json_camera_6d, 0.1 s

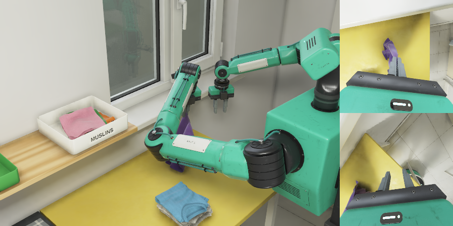R 237 -14 1989, 0 87 49, 98 -10 18, 34. L 64 3 1802, -8 80 60, 90 -20 39, 2. Base. Camera 1907, 0 -87 -49
{"right": {"position": [0.237, -0.014, 1.989], "rotation": [-0.206, -0.477, 0.854, 0.978, -0.103, 0.179], "gripper": 0.034}, "left": {"position": [0.064, 0.003, 1.802], "rotation": [-0.429, -0.566, 0.704, 0.900, -0.202, 0.386], "gripper": 0.002}, "base": [0.000, 0.000, 0.000]}

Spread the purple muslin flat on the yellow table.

{"right": {"position": [0.237, -0.014, 1.989], "rotation": [-0.206, -0.477, 0.854, 0.978, -0.103, 0.179], "gripper": 0.034}, "left": {"position": [0.074, -0.025, 1.802], "rotation": [-0.426, -0.545, 0.722, 0.903, -0.203, 0.380], "gripper": 0.004}, "base": [0.000, 0.000, 0.000]}
